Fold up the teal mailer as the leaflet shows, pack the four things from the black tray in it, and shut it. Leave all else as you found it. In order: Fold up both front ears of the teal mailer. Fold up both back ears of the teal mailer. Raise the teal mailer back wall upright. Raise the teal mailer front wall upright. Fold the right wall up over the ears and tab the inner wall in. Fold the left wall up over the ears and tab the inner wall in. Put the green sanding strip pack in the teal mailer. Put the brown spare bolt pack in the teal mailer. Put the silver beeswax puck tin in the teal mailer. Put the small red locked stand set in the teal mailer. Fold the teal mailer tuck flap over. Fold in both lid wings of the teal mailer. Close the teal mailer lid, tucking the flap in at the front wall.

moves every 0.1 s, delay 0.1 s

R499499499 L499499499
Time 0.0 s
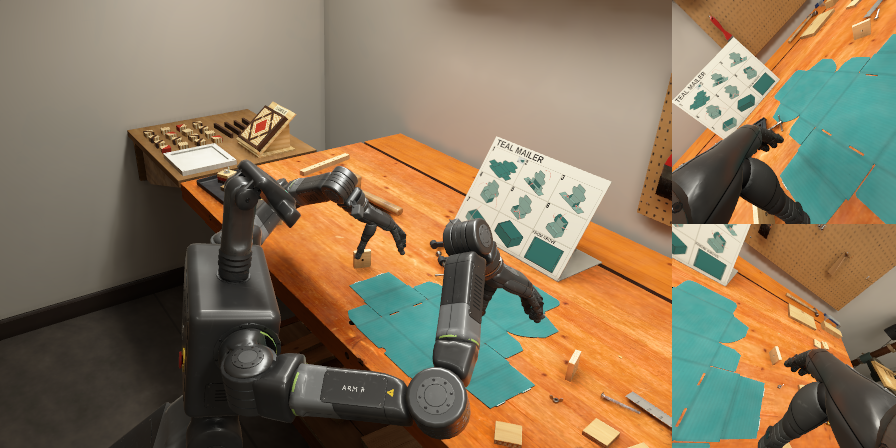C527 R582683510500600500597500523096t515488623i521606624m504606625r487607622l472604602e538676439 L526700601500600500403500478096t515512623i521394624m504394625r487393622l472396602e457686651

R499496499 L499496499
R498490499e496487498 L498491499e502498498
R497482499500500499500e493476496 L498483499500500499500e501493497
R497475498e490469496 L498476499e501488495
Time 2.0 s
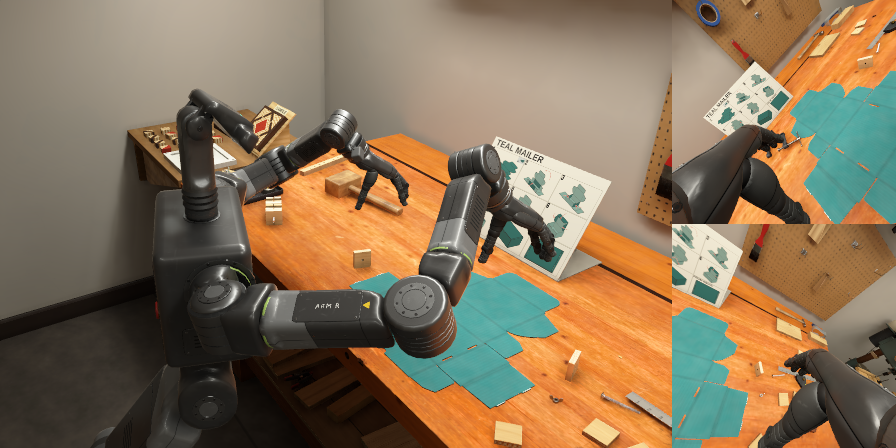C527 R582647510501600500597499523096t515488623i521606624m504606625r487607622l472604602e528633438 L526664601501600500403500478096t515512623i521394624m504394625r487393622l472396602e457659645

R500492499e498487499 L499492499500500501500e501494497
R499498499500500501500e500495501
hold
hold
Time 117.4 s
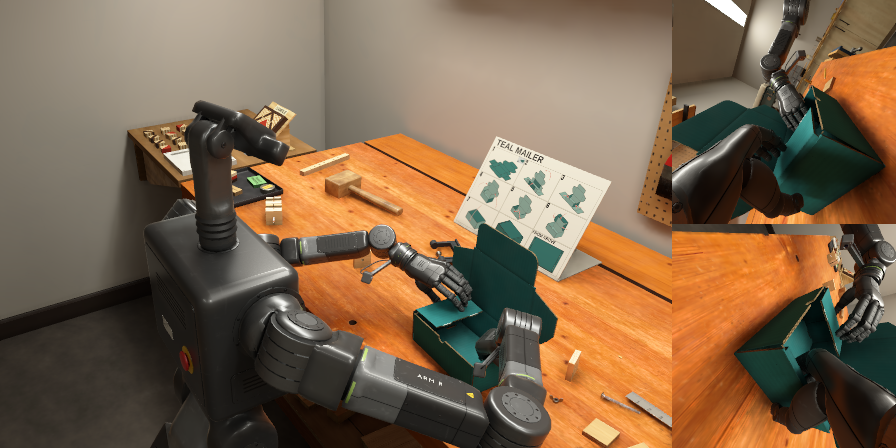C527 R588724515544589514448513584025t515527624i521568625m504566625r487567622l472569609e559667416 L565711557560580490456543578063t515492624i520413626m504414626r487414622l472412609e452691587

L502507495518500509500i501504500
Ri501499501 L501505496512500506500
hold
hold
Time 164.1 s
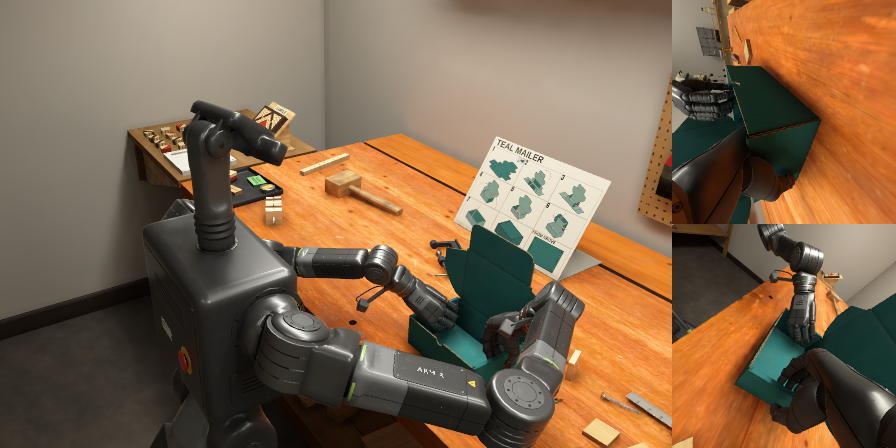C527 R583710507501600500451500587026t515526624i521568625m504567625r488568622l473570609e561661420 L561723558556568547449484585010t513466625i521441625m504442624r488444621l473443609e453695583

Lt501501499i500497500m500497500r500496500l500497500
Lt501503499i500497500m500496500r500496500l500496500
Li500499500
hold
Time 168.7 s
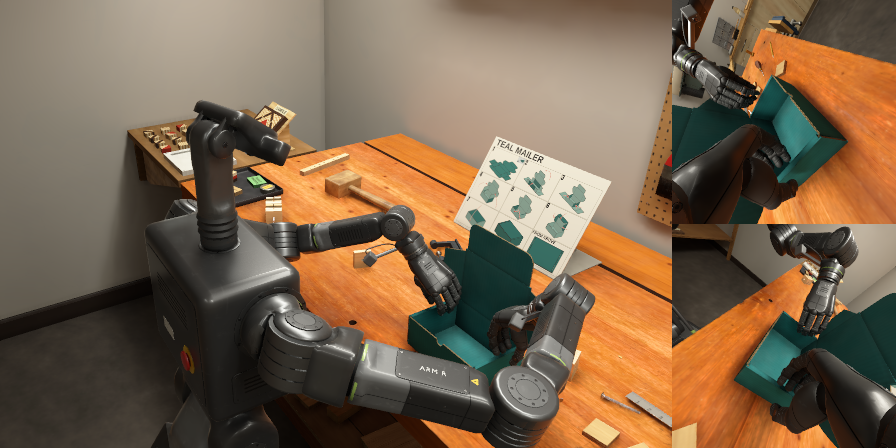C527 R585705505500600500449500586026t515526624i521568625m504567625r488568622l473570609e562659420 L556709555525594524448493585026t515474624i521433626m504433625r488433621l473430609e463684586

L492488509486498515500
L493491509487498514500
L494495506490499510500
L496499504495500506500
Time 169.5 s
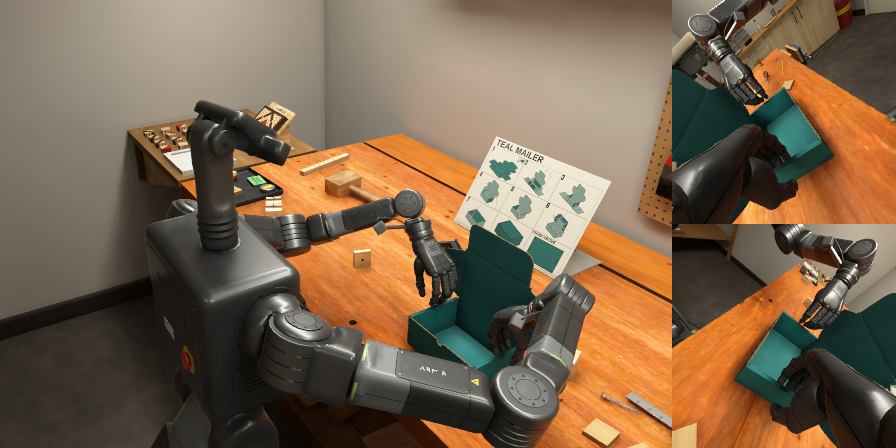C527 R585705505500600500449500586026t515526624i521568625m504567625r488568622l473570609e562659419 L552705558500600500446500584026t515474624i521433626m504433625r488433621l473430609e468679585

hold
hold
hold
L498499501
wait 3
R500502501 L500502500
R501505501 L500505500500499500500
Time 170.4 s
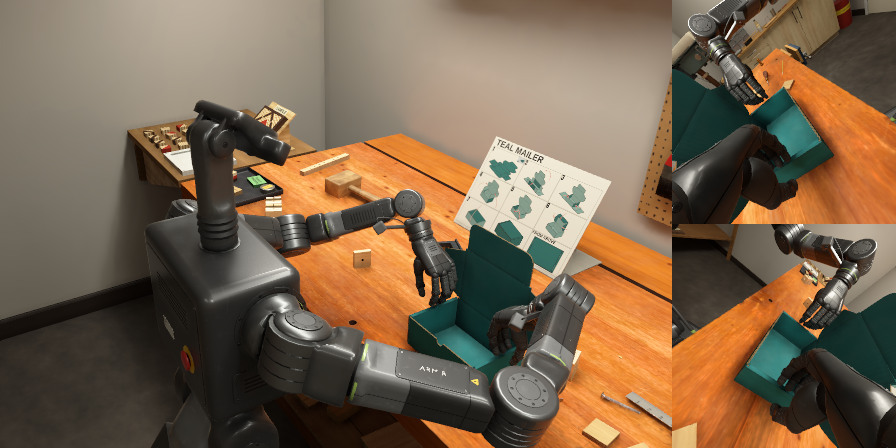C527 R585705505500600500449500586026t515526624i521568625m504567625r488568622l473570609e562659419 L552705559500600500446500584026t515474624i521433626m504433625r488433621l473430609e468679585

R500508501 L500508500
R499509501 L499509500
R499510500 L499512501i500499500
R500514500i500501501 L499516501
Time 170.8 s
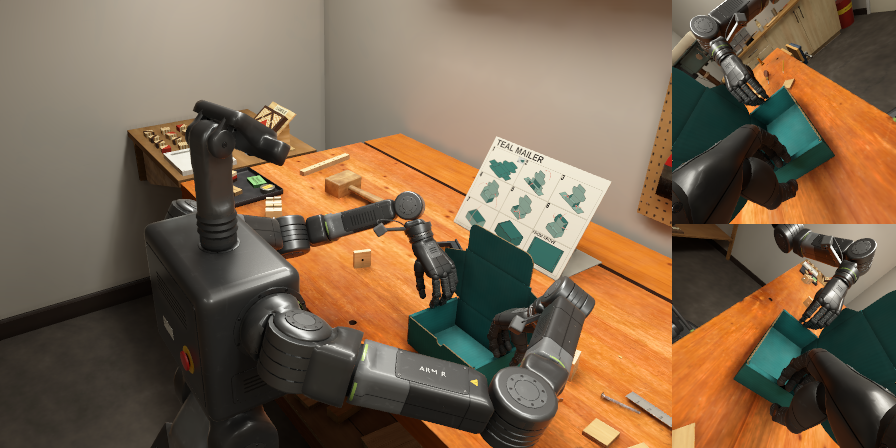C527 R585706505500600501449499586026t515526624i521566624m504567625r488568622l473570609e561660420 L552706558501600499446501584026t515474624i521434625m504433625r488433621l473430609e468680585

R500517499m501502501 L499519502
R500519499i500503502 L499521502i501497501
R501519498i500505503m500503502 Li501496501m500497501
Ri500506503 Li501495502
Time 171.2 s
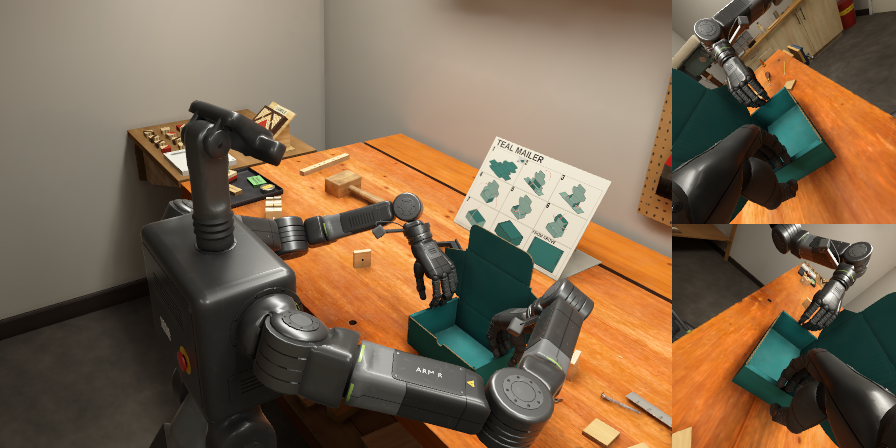C527 R585707506500600503449497586023t515526624i521563623m504565624r488568622l473570609e561661421 L553707558503600498446503584024t515474624i521436624m504435624r488433621l473430609e468681584

Ri500508503m500504502 Li501494503m500496502
Ri500509503m500505502 Li501493503
Ri500510503 Lm500495503
Ri500511504m500505503 Li501492503
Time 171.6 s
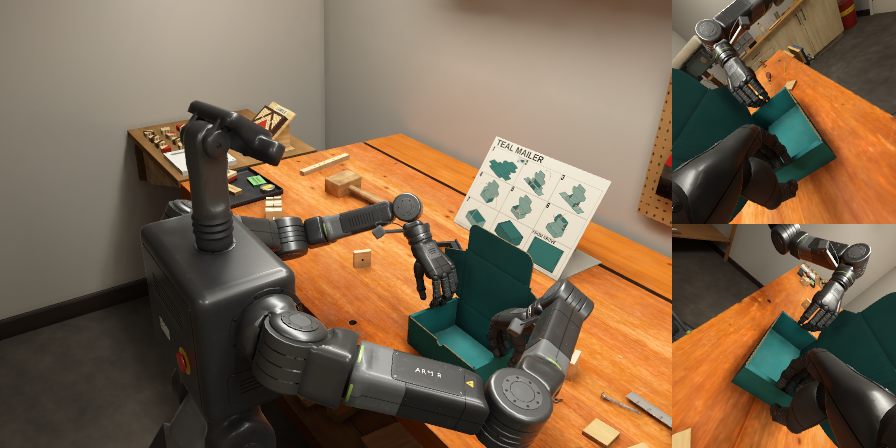C527 R585707506500600503449497586023t515526624i521563624m504565624r488568622l473570609e561661421 L553707558503600498445504584024t515474624i521436624m504435624r488433621l473430609e468681584

Ri500511503m500505503 Lm500495503
Ri500512503 Li501491503
Rm500505502 Lm500494503
Ri500513503 Li501490503
Ri500514503m499505502 Li501489503m500494503
Lm500494503
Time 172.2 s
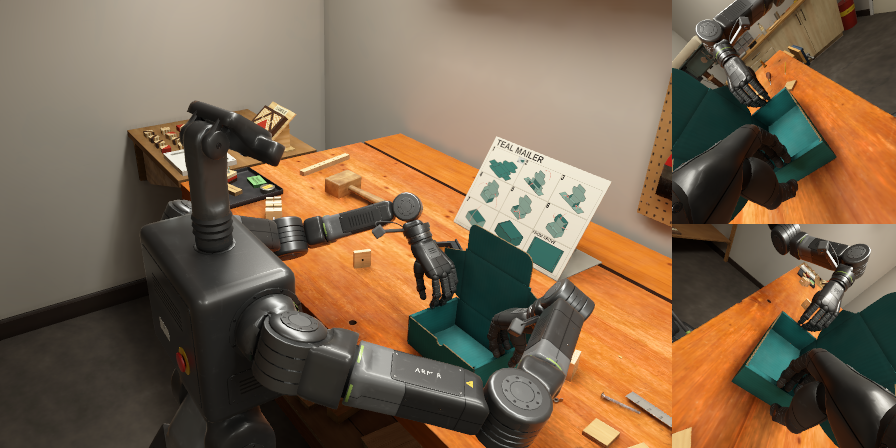C527 R585706506500600503449497586024t515526624i521564625m504567625r488568622l473570609e561661421 L553707558503600498445504584025t515474624i521435625m504434625r488433621l473430609e468681584

Ri501515502 Lm500494502
R501518499497500498500i501515502m500505501 L498519502504501502500i501489503
R501514498498500496500i501516502 L498515502505500500500i500488503
R499510498501500491500e497498484 L497511501507500495500m499495502
R498506498504500486500i501515502 L497508500510500490500
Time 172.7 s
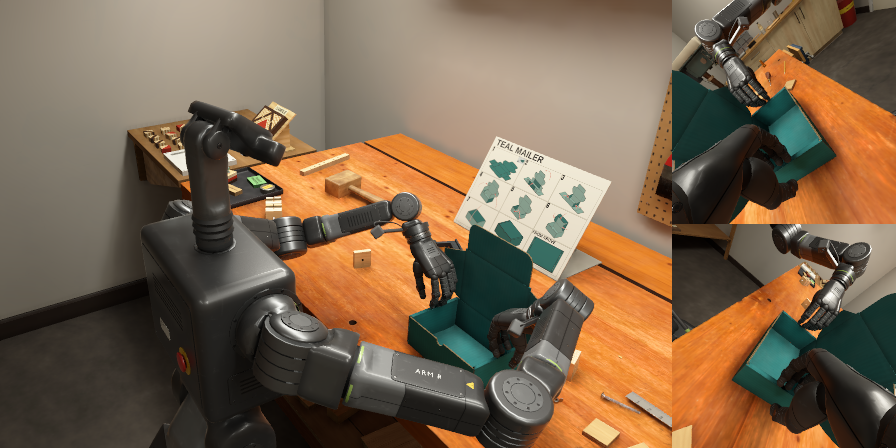C527 R585706505502600504449498586027t515526624i521566625m504570626r488568622l473570609e561661420 L552706558505600500446503584028t515474624i521434626m504429627r488433621l473430609e468681585

R497502498506500484500i500515502m499500500 L496504500511500487500m500501500
R497499499506500485500m500496499 L497500499511500487500m500504498
R497492500505500488500i500506500 L498494499508500490500i500490501m500505498
R498482499504500491500i500491499 L499486499506500492500i500499499
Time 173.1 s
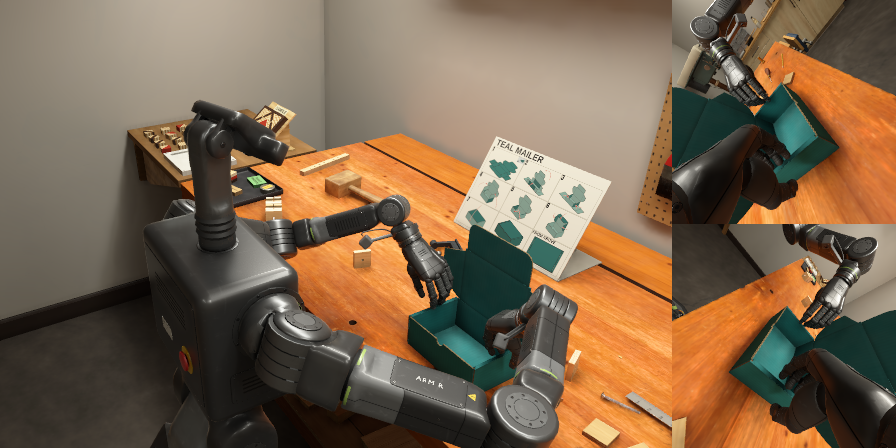C527 R585706505520597512449500586034t515526624i521581627m504570626r488568622l473570609e559661411 L552706558521597512446501584032t515474624i521425628m504430626r488433621l473430609e461684587

R498481499503500495500i500488498 L498482499i500506498
Ri500490499 Li500508498
R498496500m500499500 L498496500500500499500i500506499
Li500504499
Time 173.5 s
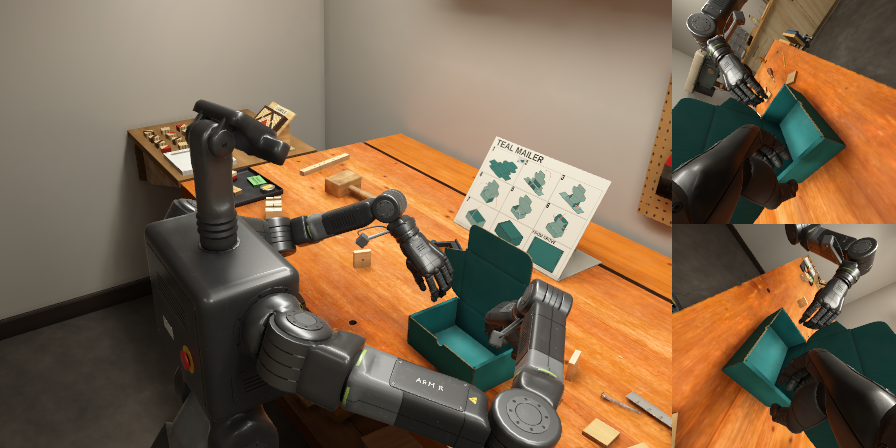C527 R585701505526595516449500586027t515526624i521569626m504568626r488568622l473570609e559659407 L552701558526595516446500584028t515474624i521430626m504433625r488433621l473430609e459683589

L499500501
R498498499500501500500 L497497501500499500500
R495488493501505500500 L491487504499495499500
R492479485502510502500 L483476509498490499500
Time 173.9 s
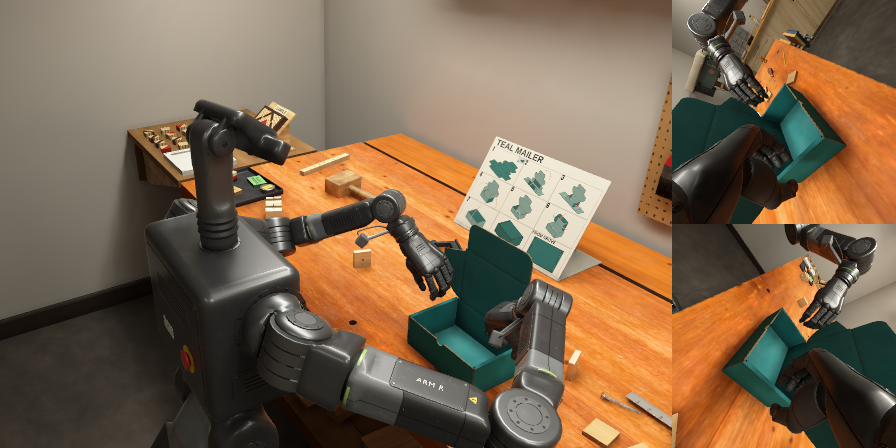C527 R585701505526595516450500586026t515526625i521568626m504567626r488568622l473570609e559659407 L551701559526595516445501584026t515474624i521433625m504433625r488433621l473430609e459683589

R491477479503515503500 L477474515496485498500
R491484475503518505500 L474479520495482498500
R492488474504520505500 L473484523494480497500
R492490474504521506500 L473485524494480497500
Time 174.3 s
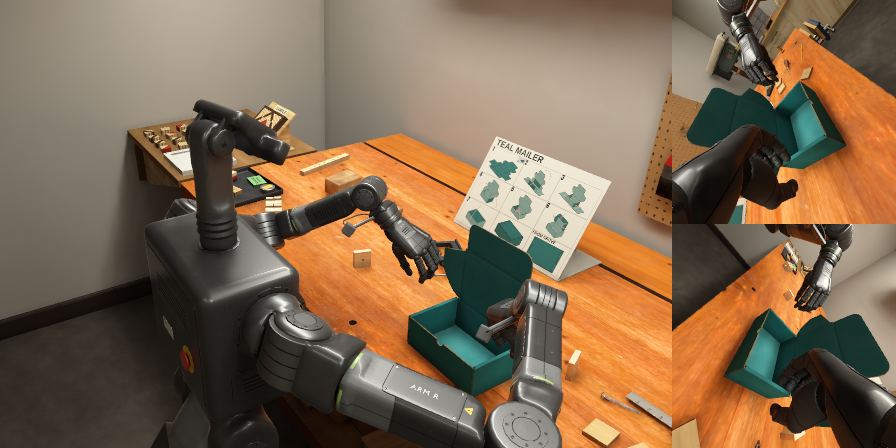C527 R582693495524596514471493596026t515526624i521568626m504567626r488568622l473570609e554655394 L542691565526595517428507569026t515474624i521433625m504433625r488433621l473430609e448682594

R492490474504521505500 L473485523494479498500
R492490474504521505500 L474485522495480498500
R492489473504521505500 L474485523495480498500
R492489473504521505500 L474484523495480497500
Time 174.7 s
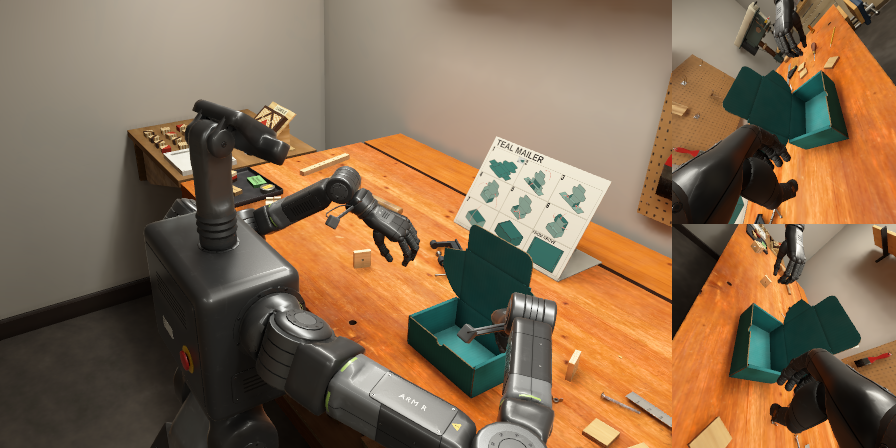C527 R580689485521597513499487599026t515526624i521568626m504567626r488568622l473570609e547651382 L532686573525596517413514546026t515474624i521433625m504433625r488433621l473430609e436682598

R493490473503521505500 L473484523494479497500
R493490474503520505500 L473485523494480498500
R493490474504521506500 L473485523494480498500
R492489474504521506500 L473484524495480498500
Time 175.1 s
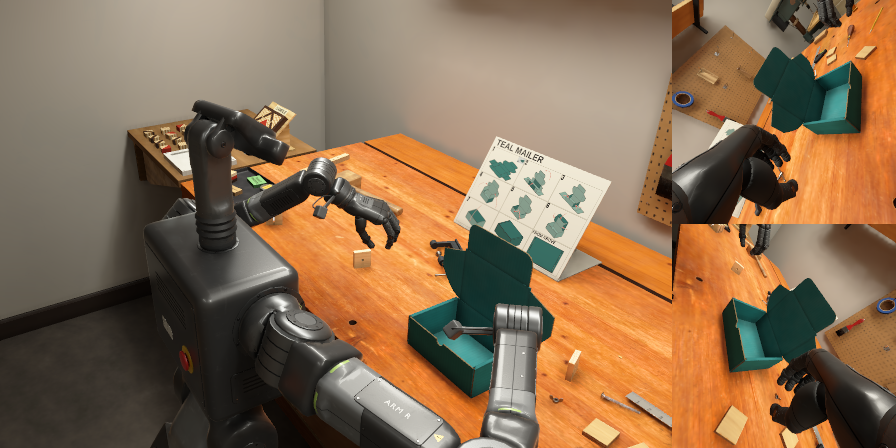C527 R577686475518598512527484595026t515526624i521568626m504567626r488568622l473570609e538647372 L521680582524596516404521520026t515474624i521433625m504433625r488433621l473430609e424679600

R492489474504521505500 L474485523495479498500e474494504
R493489473503521505500 L474484523495479498500
R493490474504520505500 L474485523494480497500
R494491475504519505500 L474485524494480498500
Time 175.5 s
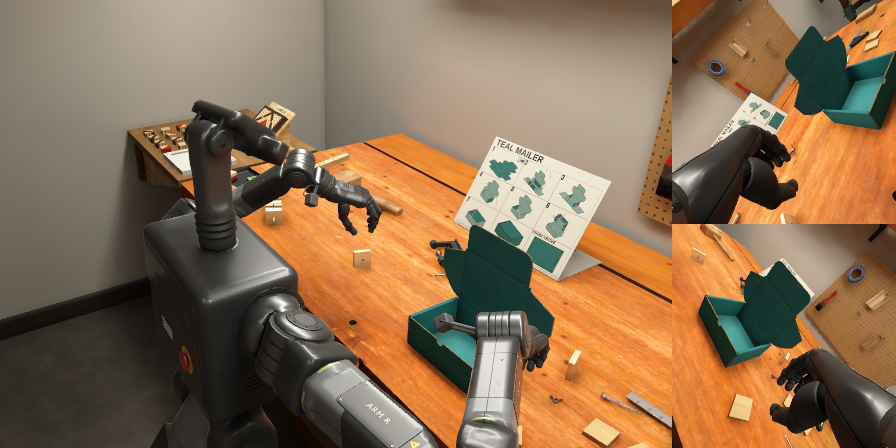C527 R575682464514598512553482583026t515526624i521568626m504567626r488568622l473570609e529642365 L511674590523596515403525492026t515474624i521433625m504433625r488433621l473430609e414676601

R495493480503516504500 L474485523494480498500
R496495486501512503500 L475485523495480498500
R498497493 L475485523495480498500
R500498498500502501500 L476486523495481498500
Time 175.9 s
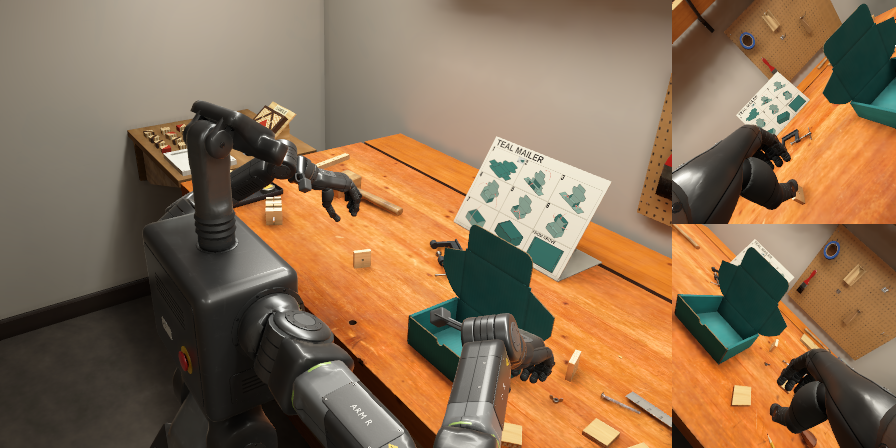C527 R573680458513598513567482572026t515526625i521568626m504567626r488568622l473570609e523640361 L502669597523596514409526468026t515474624i521433625m504433625r488433621l473430609e407672602

L481488518496484498500
L487492512497489499500
L493496506
L498498503499498500500
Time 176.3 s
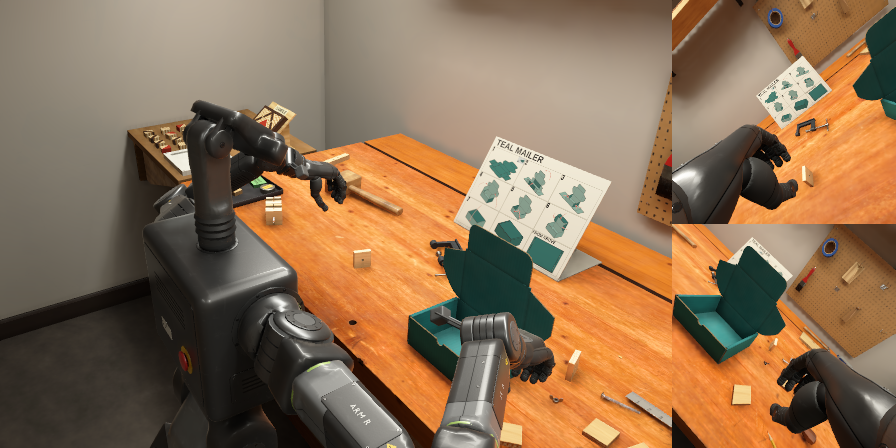C527 R573679458512598513567482572026t515526624i521568626m504567626r488568622l473570609e523639361 L495665603523596514418527450026t515474624i521433625m504433625r488433621l473430609e400668601

L500500501
hold
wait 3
R502500500 L502500501
hold
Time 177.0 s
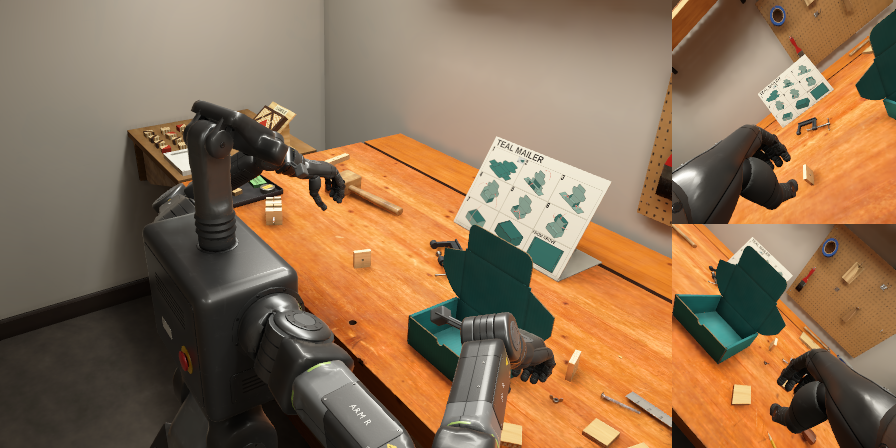C527 R573680458512598513567482572026t515526624i521568626m504567626r488568622l473570609e523639361 L494665604523596513418526449026t515474624i521433625m504433625r488433621l473430609e399668601

hold
hold
hold
B500501501
B502505502
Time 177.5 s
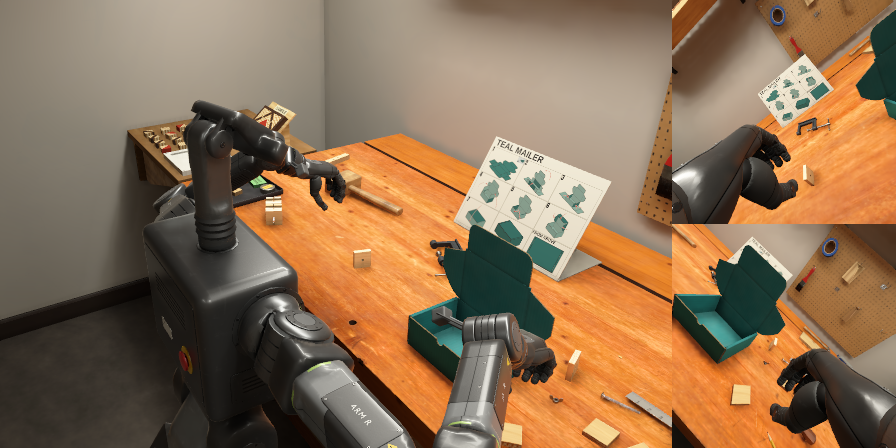C527 R574680458512598513567482572026t515526624i521568626m504567626r488568622l473570609e523639361 L495665604523596513418526449026t515474624i521433625m504433625r488433621l473430609e399668602

R500500501 B503511505
L500501503 B505518508
B507524511
B509530513
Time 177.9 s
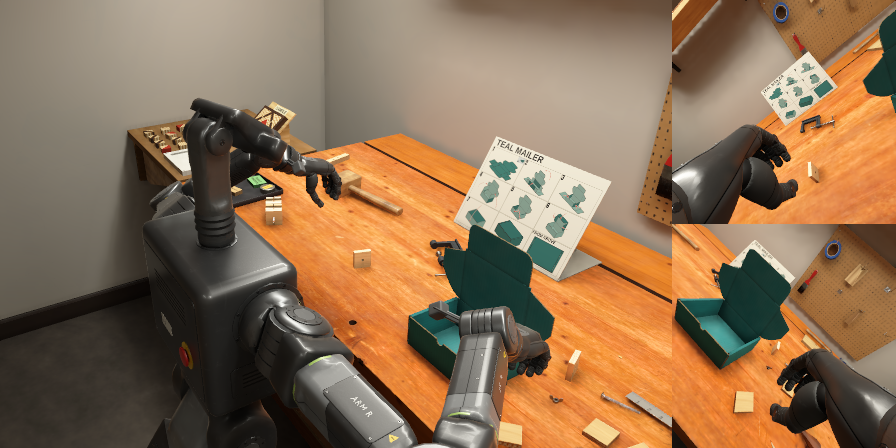C527 R572680467512598513566482573026t515526624i521567626m504567626r488568622l473570609e524640370 L490665611522596514419526447026t515474624i521433625m504433625r488433621l473430609e395668607

B510535516
B511540518
B513544520
B514549522
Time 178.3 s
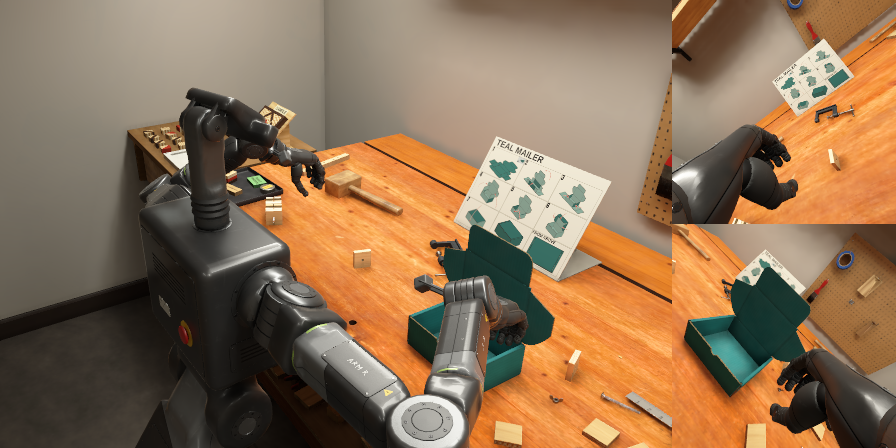C527 R568680487511598514562482576026t515526624i521568626m504567626r488568622l473570609e524640384 L480665627522596515422526444026t515474624i521433625m504433625r488433621l473430609e387668616

B515554525
B516557526
B517560528
L500500501 B517564529
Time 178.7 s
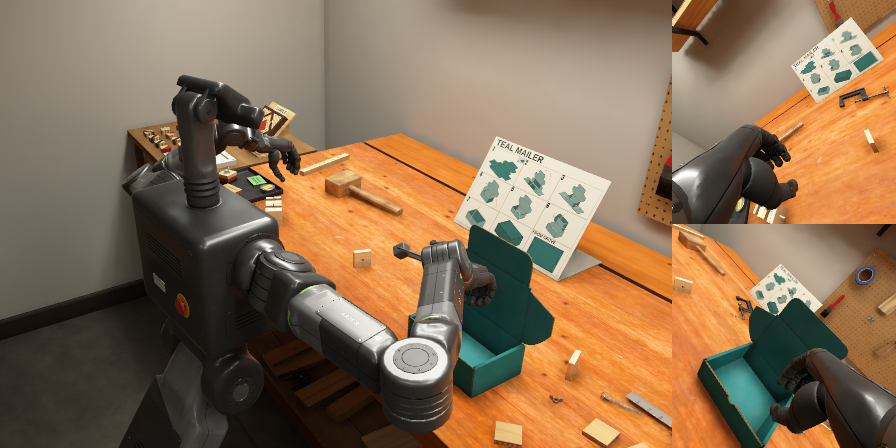C527 R559680523510598515556482581026t515526624i521568626m504567626r488568622l473570609e523640419 L459665655521596517427526437026t515474624i521433625m504433625r488433621l473430609e365668639

B518567530
B519568531
B519569532
B519570532
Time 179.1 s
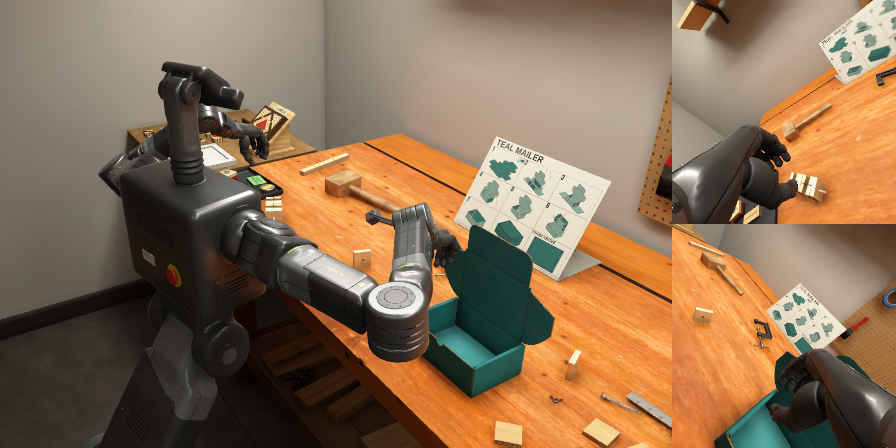C527 R546680561509598515548482586026t515526624i521568626m504567626r488568622l473570609e519639455 L434665684519596518433526431026t515474624i521433625m504433625r488433621l473430609e342668659

B519570532
B519570532
B519570532
B518568531
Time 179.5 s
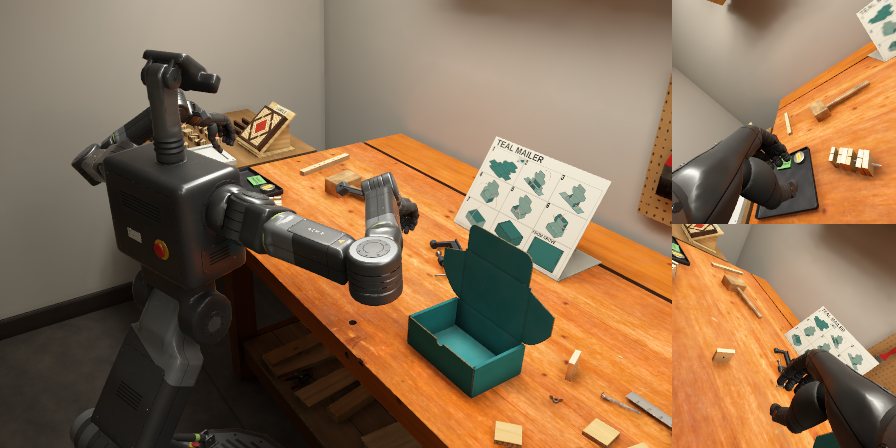C527 R528680599507598516540483590026t515526624i521568626m504567626r488568622l473570609e512639491 L405665711517596520439526425026t515474624i521433625m504433625r488433621l473430609e316668677

B518567530
B518565529
B517562528
B516558527
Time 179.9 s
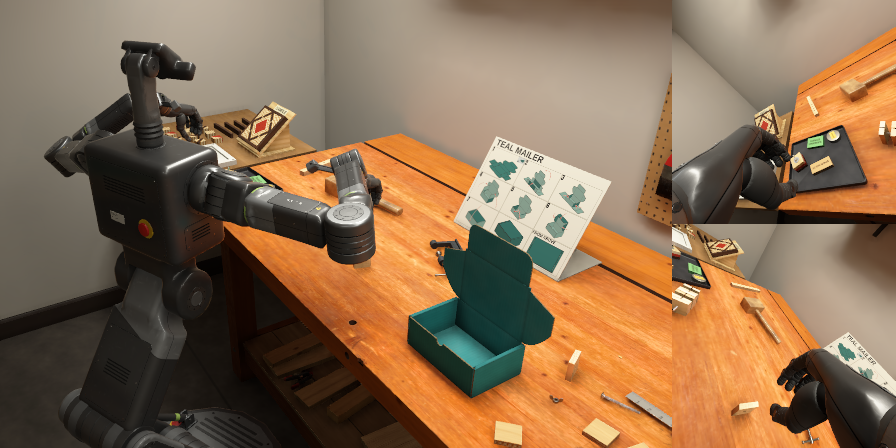C527 R511680629506598516533483593026t515526624i521568626m504567626r488568622l473570609e504639516 L380665731516596521445526420026t515474624i521433625m504433625r488433621l473430609e297668689

B515555525
B514550523
B513545521
B512541519
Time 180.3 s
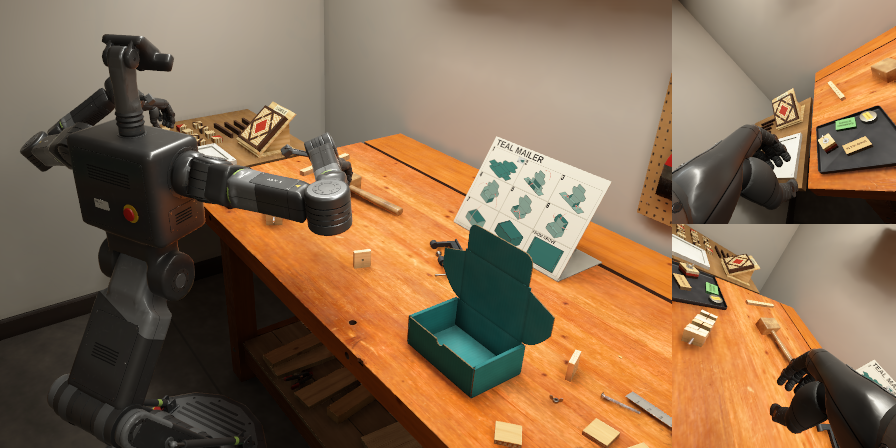C527 R490680658505598517525483595026t515526624i521568626m504567626r488568622l473570609e492639548 L352665749514596522452526416026t515474624i521433625m504433625r488433621l473430609e270668702

B510536516
B509530514
B507525512
B506519509
